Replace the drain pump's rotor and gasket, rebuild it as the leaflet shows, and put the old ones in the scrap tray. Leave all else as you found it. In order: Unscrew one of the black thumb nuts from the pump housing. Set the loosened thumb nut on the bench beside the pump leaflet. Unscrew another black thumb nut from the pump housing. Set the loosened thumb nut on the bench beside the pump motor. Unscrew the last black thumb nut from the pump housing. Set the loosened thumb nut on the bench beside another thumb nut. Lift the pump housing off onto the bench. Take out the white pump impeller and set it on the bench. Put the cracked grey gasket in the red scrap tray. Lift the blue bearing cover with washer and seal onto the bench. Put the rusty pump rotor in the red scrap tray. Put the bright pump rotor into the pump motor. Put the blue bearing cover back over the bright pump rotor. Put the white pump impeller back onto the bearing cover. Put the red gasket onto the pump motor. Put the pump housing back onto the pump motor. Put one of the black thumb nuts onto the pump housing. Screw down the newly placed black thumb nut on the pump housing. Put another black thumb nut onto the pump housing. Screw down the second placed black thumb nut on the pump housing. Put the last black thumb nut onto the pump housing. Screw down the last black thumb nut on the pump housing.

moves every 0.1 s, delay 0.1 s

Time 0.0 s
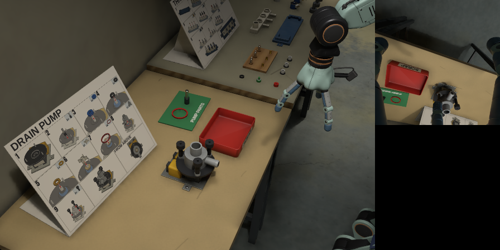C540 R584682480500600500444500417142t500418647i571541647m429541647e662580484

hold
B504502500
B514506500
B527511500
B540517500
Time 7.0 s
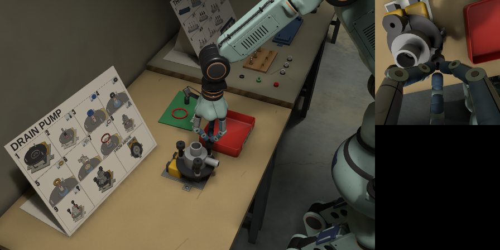C540 R518710482500600500594500534007t500489647i510506646m490506646e587594489

R500504500
R500504500
R500503500
R500503500
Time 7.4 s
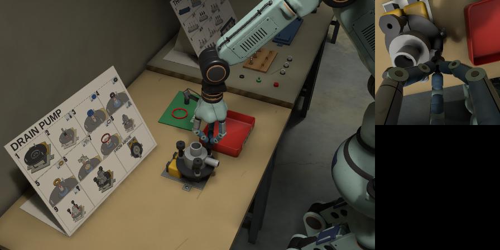C540 R518712482500600500594500534007t500489647i510506646m490506646e586595489

R500503500
R500504500
R500504500
R500500500
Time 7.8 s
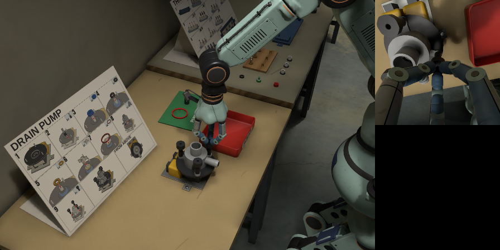C540 R518712482500600500594500534007t500488647i510506646m490506646e585595489

hold
hold
hold
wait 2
R501506500
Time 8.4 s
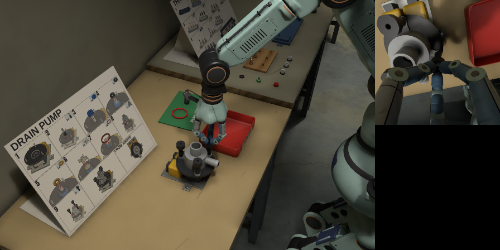C540 R518712482500600500594500534008t500488647i510506646m490506646e585595489

R501511500500496500500m500501501
R500512500500477500500
R500511500500457499500i500501502
R500511500500446499500
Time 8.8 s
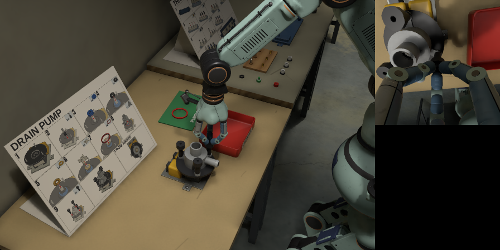C540 R518713482499600500578501562008t500488647i510505646m490505646e585595489

R500511500500444499500t500501499m500502502
R500511500500444499500i500501502
R500511499500443499500m501503502
R500511499500444499500i501502502
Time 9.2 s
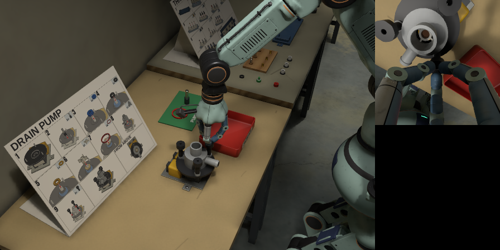C540 R518713483500600500517500599008t500487647i510505646m489504646e585595489

R500512499500444499500
R500512499500443499500m501504502
R501512499500444499500t500502499
R501512500500443499500
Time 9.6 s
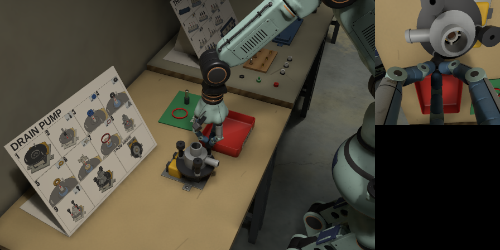C540 R518712482499600501438499579007t500488647i509505646m489504646e585595489

R500512500500444499500m501505503
R500512500500444498500i502502503
R500512500500443498500i502503503m501506503
R501512499500444498500t500503499
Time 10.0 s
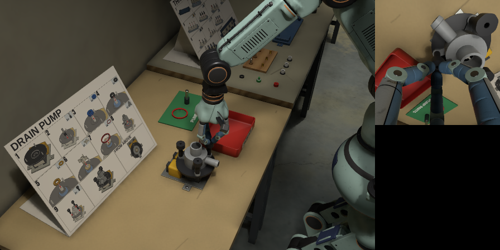C540 R518712482499600501400499507007t500487647i510505646m490504646e585595489

R501512499500444499500
R501512499500444499500m500507502
R500512499501444498500
R500512499501444498500t500503499i502503502m500507502
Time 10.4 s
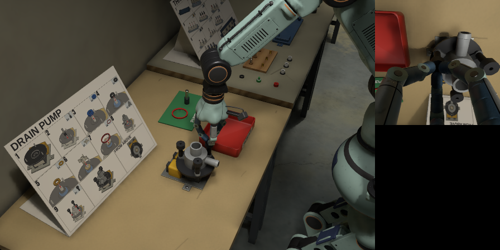C540 R518712482498600500428499431007t500488647i510505647m490505647e586595489

R500512500501444499500
R501512500501443499500i502504502m500508502
R501512499501444499500
R500512499501444498500
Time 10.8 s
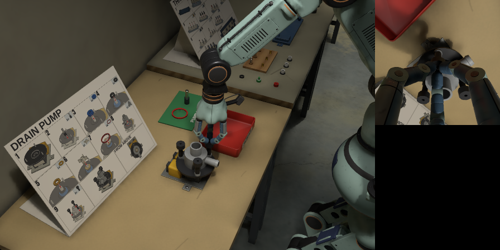C540 R518712483499600500502500400007t500489647i510506646m490505647e586595489

R501512499501443498500
R501512499501443499500m499508502
R501512500500444499500t500499500
R501512500500444499500t500498501i502503503
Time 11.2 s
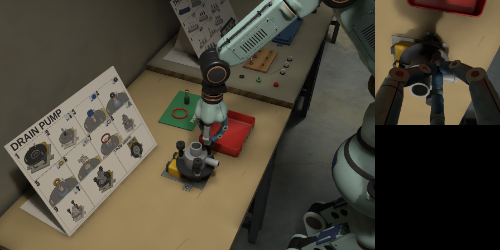C540 R518712482499600500576501435006t500490646i510506646m490505646e585595489

R501511500501448499500
R501505499501466500500
R501498499
R501497500t500499500
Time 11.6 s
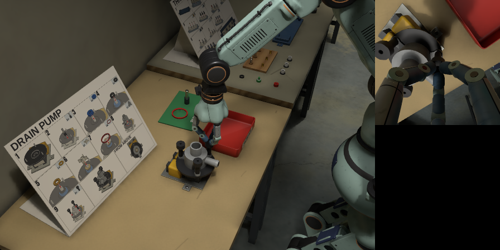C540 R518712482500600500599500489008t500489647i509506647m491509647e586595489

Ri502501501m499500501
Ri499498498m500495499
Rm500494498
R500500500500504500500m500495498
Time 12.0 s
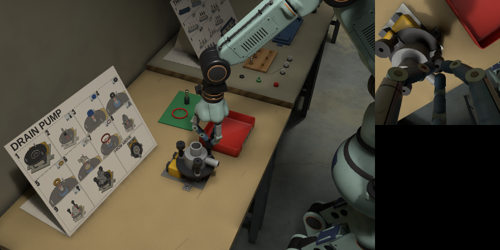C540 R518711482500600500599500489011t500488647i511507648m489510648e586595489

R500500500500524500500
R500501500500547500500m500499500
R500501500500558500500
R500500500500559500500
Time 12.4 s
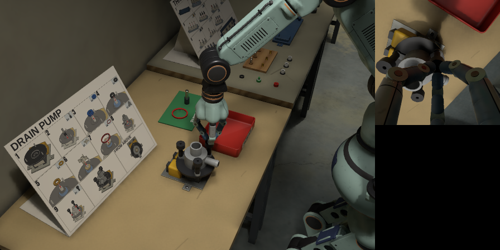C540 R518711482500600500584500446008t500488647i510506647m490506647e586595489

R500500499500560500500
R500500499500560500500
R500501500499560500500
R500501500499560501500
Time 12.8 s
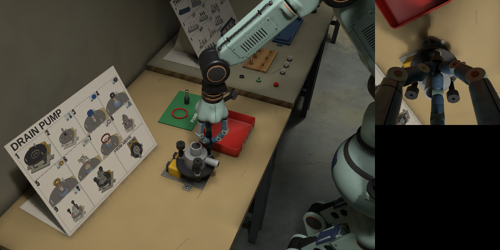C540 R518711482500600500510500401008t500488647i510506647m490506647e586595489

R500500500500560500500
R500500500500560500500
R500501500500560500500
R500500500500559500500
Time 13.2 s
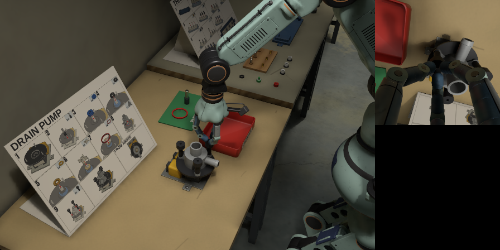C540 R518712482500600500428500430008t500488647i510506647m490506647e586595489

R500500500500559500500
R500500500500560500500
R500500500500559500500
R500500500500560501500
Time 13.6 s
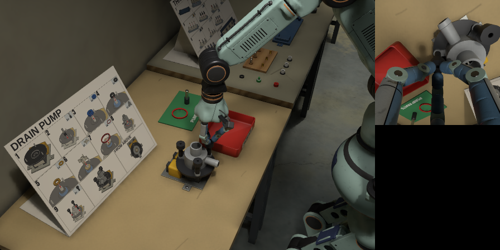C540 R518711482500600500401500512008t500488647i510506647m490506647e586595489

R500501500500560501500
R500501500499560500500
R500500500499560500500
R500500501500560500500
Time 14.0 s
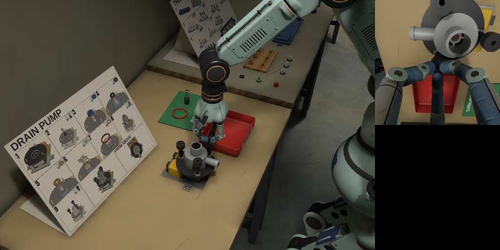C540 R518712482500600500447500585008t500488647i510506647m490506647e586595489

R500500500500560500500
R500500500500559501500
R500500500500559501500
R500500500500559500500
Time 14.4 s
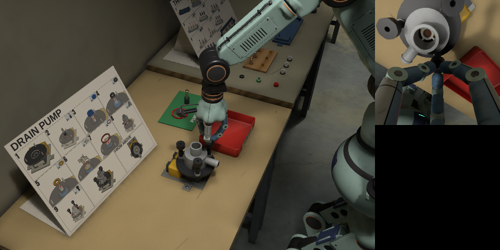C540 R518712482500600500534500594008t500488647i510506647m490506647e586595489

R500500500500559500500
R500502500500556500500
R500507500500536500500
R500512500500509500500
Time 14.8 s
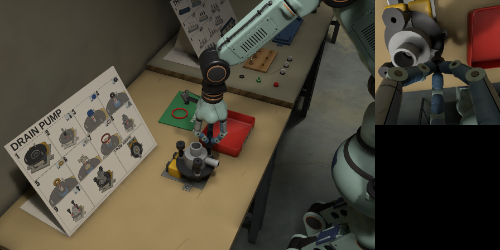C540 R518712482500600500592500539008t500488647i510506647m490506647e586595489

R500512499500477500500
R500512499501452499500
R500512500501441499500m500499500
R500512500500439499500t500503499i496497498m504497498
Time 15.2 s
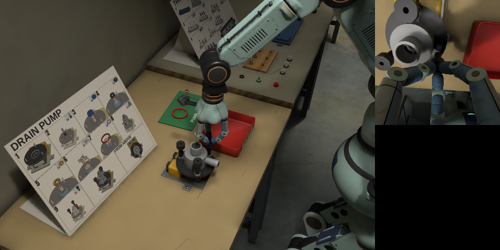C540 R518712482499600500569500573008t500489646i510506646m490507646e585595489

R501512500500439499500t500506497i492494495m509495495
R501512500501439499500t500508497i490493495m510494495
R502510501501438499500t500503499i496497498m504498498
R502509503501438499500i498499499m502499499
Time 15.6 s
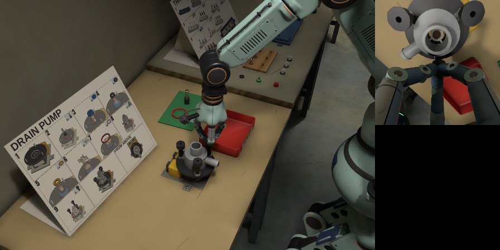C540 R517713481499600500486500599000t500492644i506504644m493504644e585595489

R501510503501438499500
R500510503501439499500
R499509503501439499500
R499509503501439500500
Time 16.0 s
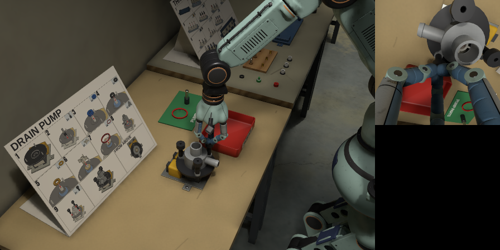C540 R518713482500600499414500551000t500492644i506504644m493503644e585595489

R498509502501439500500
R498509502501439500500
R497509501501438500500
R497509501500439500500
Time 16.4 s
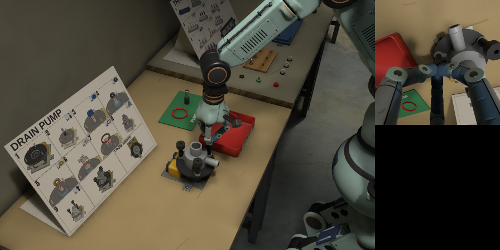C540 R519713482500600500406500465000t500492644i506504644m493503644e585595489

R497509500500438500500
R497509499500439500500
R497509499500439500500
R497509498500439500500
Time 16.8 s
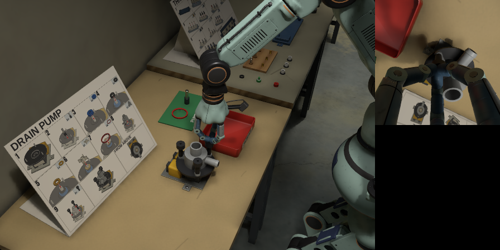C540 R518713483500600501469501405000t500492644i506503644m493503644e585596489

R498509497499439500500
R499509497499439500500
R499509497500439500500
R500509497500439499500
